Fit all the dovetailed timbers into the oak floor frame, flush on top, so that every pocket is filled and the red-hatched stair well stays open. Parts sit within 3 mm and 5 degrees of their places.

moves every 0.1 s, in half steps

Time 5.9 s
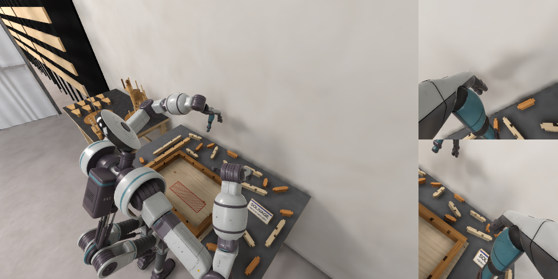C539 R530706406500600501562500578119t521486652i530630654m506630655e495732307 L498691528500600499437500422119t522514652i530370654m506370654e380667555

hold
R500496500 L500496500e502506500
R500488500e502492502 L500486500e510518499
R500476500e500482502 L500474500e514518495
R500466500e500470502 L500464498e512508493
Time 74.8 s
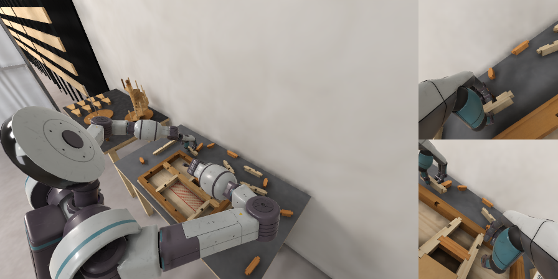C539 R492739445500600501564499577033t521531653i534585655m509585655e537658333 L450748532501600500427501431019t522461652i534422654m509422654e325657486

R600498455500488500500e529478399 L518420469500514500500e488464501
R598502455500488500500e523480403 L529442439500526502500e498476502
R598500457500488500500e519478407 L540466424500534502500e510484503
R598502455500488500500e515480411 L546486418500536502500e520492505
R598502455500488502500e510480414 L549498414500536502500t502481494e526498505
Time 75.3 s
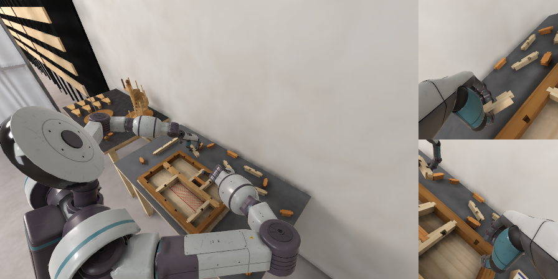C539 R518740432500600501555499584033t521531653i534585655m509585655e543652308 L459737514500600502412500453019t522461652i534422654m509422654e325651487

R598500455500488502500e506480420 L547500414500538500500e528500505
R600498457500488500500e502480426 L544498416500538500500e530498506
R596502455500488500500e499482434 L544500416500536500500e536498506
R598500455500488500500e499482440 L544500416502536500500e540498506
R600500455500488500500e497482448 L547502414502538500500e544500506
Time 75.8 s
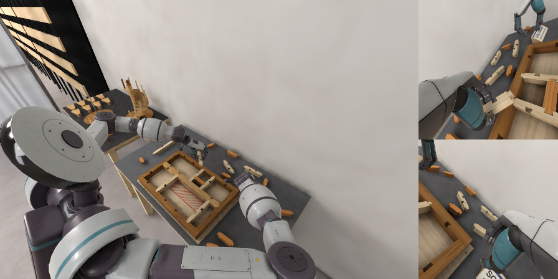C539 R545739420500600500544500590033t521531653i534585655m509585655e544647289 L471737491500600504401501486019t522461652i534422654m509422654e334650489

R598502455500488500500e496482454 L545502414500538500500e546502504
R598498457502488500500e496482462 L544500416500536500500e550500503
R598500455500488500500 L544500416500536500500e552500503
R600500455500488500500 L544500416500538500500e556502501
R598502455500488500500 L544502416500538500500e558506499
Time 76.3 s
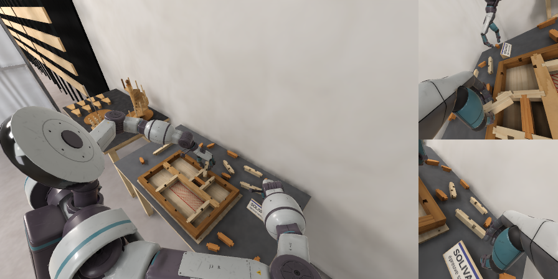C539 R572739408500600501533499594033t521531653i534585655m509585655e543643280 L483737468502600505402501522019t522461652i534422654m509422654e348651489

R598500457500488500500 L546498416500536500500e562506497
R596506457500488500500 L545500414500536500500e564508495
R594512457500488500500 L544500416502536500500e566510493
R584530462500488500500 L544502416502536498500e567512491
R566548469500490500500 L544504416500536498500e569516488
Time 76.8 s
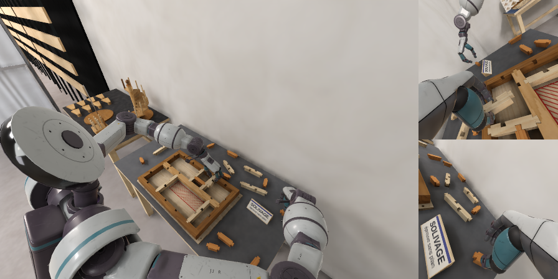C539 R597744396499600501523499597033t521531653i534585655m509585655e543648278 L495737445505600506416500554019t522461652i534422654m509422654e366653488

R537548484 L542508420500536500500e569520484
R514536495 L540514428500532500500e567524481
R500520500 L527522451500522498500e547522486
L511524473500512498500
L503514490
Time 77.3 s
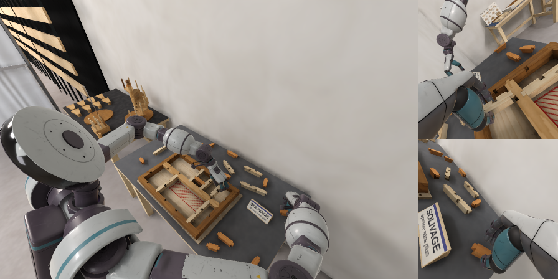C539 R600750395499600501522499598033t521531653i534585655m509585655e543653280 L503742431506600506429501570019t522461652i534422654m509422654e380658484

hold
hold
hold
hold
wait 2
R502510500 L498504500498500502500
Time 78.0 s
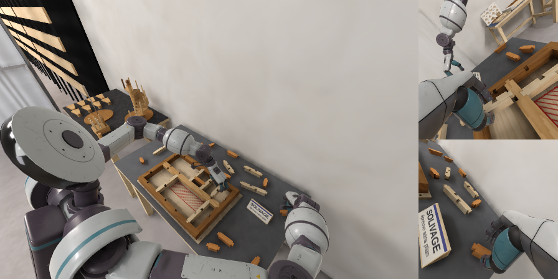C539 R600750395499600501522499598033t521531653i534585655m509585655e543653280 L503742431507600506429501570019t522461652i534422654m509422654e380659484

R502522500 L498510500496500502500
R502530500 L500514500m500509497
R502528502 L500514500
R498524500 L496510496
R498518500 L492506494498500502500
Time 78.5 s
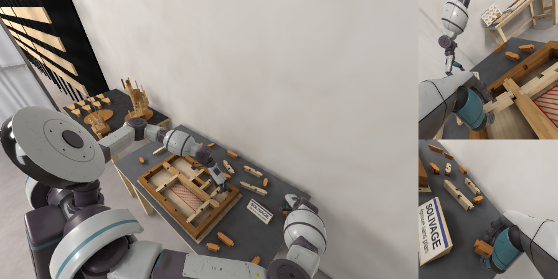C539 R600757395499600501522499598033t521531653i534585655m509585655e542657282 L502745431506600504429502570019t522461652i534422654m509422654e380661484

R500512500 L498506498494500506500t501482495
R500508500 L502510502489500511500
L502516502491500510500
L502516500
R500500498 L500514500
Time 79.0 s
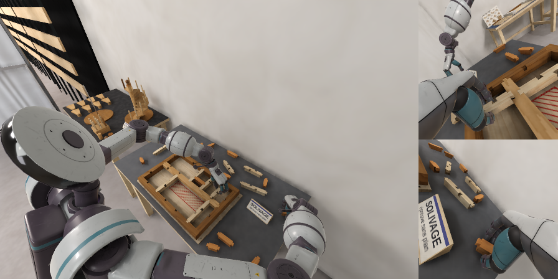C539 R600759395499600501522499598033t521531653i534585655m509585655e542658282 L502748431500600498428501570019t521461653i534423654m509422654e382665483

L500512500t502483495i498509497m499508497
R500500500 L500516500
L500516500t502484495i499508497m499507497e502502498
L500512498
hold
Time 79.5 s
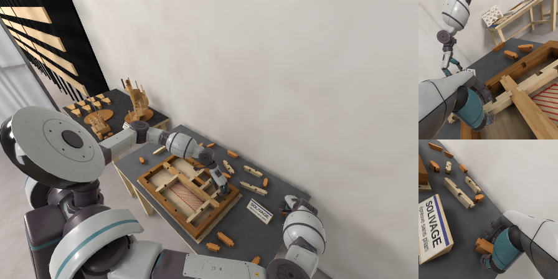C539 R600759395499600501522499598033t521531653i534585655m509585655e542658282 L502752431500600498429501570019t521461653i534422654m509422654e382666482

Lt502483494i499509497m500508497
Lt502482494
Rt500501501i500497500m500498500 Lt501486496i499507498m500506498
Rt500504501i500494500m500494500 L500504500t500495499i499502499m499502499
Rt500505500i500494500 L500506500t500501500i500499500m499500500
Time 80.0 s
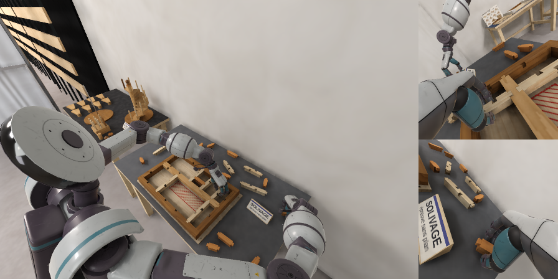C539 R600759395499600501522499598030t521532654i534582655m509583655e542658283 L502752431500600498429501570020t521462652i534422654m509422654e382666482

Rt500506500i500494500m500494500 Lm500499500
Rt500506500i500495500m500495500 L500500500t500501500i500499500m500499500
Rt500501500i500499500m500499500 L500498500i500499500m500499500
Rt501508497i499496498m500497498 L500494500t500503500i500497500m500497500
Rt502515495i498493497m499494496 L500482500t500504500i500497500m500497500
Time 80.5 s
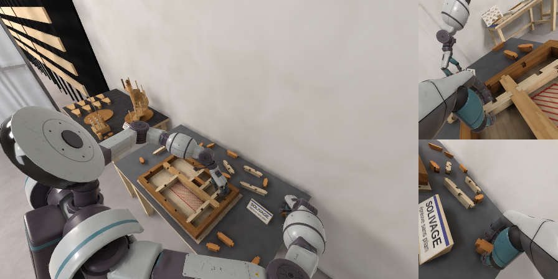C539 R600759395499600501522499598021t521536654i534577655m509578655e542658282 L502752431500600498429501570024t521464653i534420654m509420654e382666482

Rt501514496m499494497 L502468500500498500500t500503500m500497500
R500496500t501514496i499493498m499493498 L505448510500494500500t500502500i500498500m500498500e494466508
R500494500t502516495i499491497m500493497 L509438522500486500500m500498500e491456512
R500482500t502517495m500492497 L514450539500476500500i500499501e487462511
R498470498 L515478551500470500500t500501501i500499501e488476507
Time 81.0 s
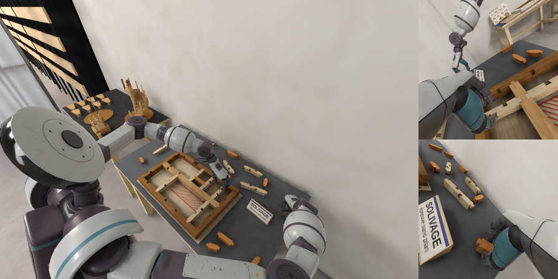C539 R600758395499600501521499598019t521538653i534577654m509577654e542657282 L504740435500600498422501562031t521468653i534416654m509416654e380658484

R500440500 L519490559500466500500e490478505
R494420504 L519496557500464500500e494480504
R468422508498504498500 L517500555502466500500e496484504
R439436515498510498500 L519498557502466498500e498482502
R415462522498514498500 L519502557502466498500e500484502
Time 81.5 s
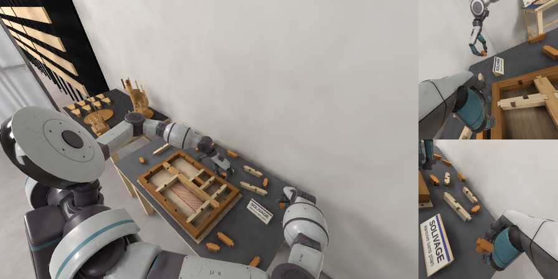C539 R593740397501600501525499597019t521538653i534577654m509577654e542646276 L509739451500600498406501534033t521469653i534416655m509416654e379653485

R407482525498516496500 L519500557502464498500
R400498527498516496500 L519502557502464500500
R402496529500518498500 L521498557502466500500
R400500527498518498500 L521500555502466498500
R400502527498516496500e503506516 L519502557502466498500e512496497
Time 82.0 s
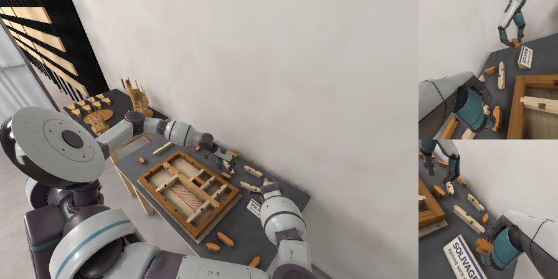C539 R567737404504600499540499592019t521538653i534577654m509577654e542642274 L515738467501600499400501501033t521469653i534416655m509416654e380651485

R402500527498516496500e505506524 L519502557502466500500e516494495
R402498527498518498500e504510532 L519502557502464500500e516500495
R400500527498518498500e506514542 L519508555502464500500e518508495
R400500529498516496500e507514552 L519514555502466500500e520512493
R402500527496516496500e505514562 L517532551502470500500e525522489
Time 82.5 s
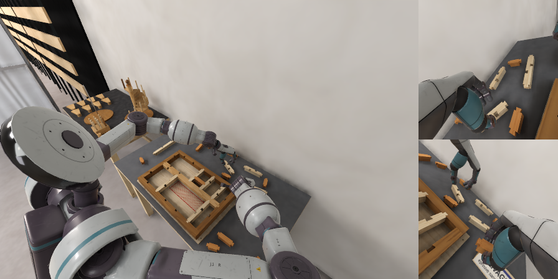C539 R540737411507600497554499584019t521538653i534577654m509577654e544645284 L520740482501600499405500469033t521469653i534416655m509416654e385652484

R402500527496518498500e504514570 L514550543502474500500e525530487
R400502527496518498500e502514580 L509552524502484500500
R400504527496516496500e499516588 L502544506
R404510527496514496500e495520592 L500520500
R415522522496514498500e491526590
